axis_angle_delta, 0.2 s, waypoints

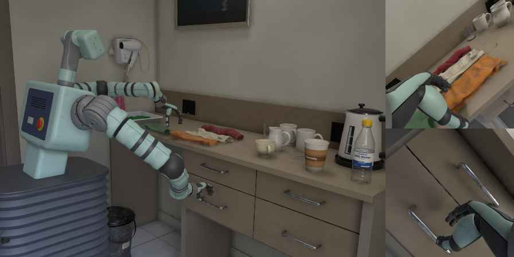R 632 -235 613, 57 -1 -82, 82 0 57, 33, tips 13 17 104, 18 62 105, 4 63 105. L 628 -7 927, 7 -15 -99, -100 0 -7, 68, tips 13 1 105, 17 -79 105, 3 -79 105. Base. Camera -524 -1347 1259, 68 71 -20, 73 -69 2

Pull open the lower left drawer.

right position: 1.1 0.0 -1.5; rotation: 0.36 -0.93 -0.11 0.8; thumb: 0.0 0.0 0.0; index: 0.0 0.0 0.0; middle: 0.0 -0.1 -0.1
left position: 0.0 0.0 0.0; rotation: -0.09 0.99 -0.08 0.1; gripper: 6.8; thumb: 0.0 0.0 0.0; index: 0.0 0.0 0.0; middle: 0.0 0.0 0.0
base: 0.0 0.0 0.0
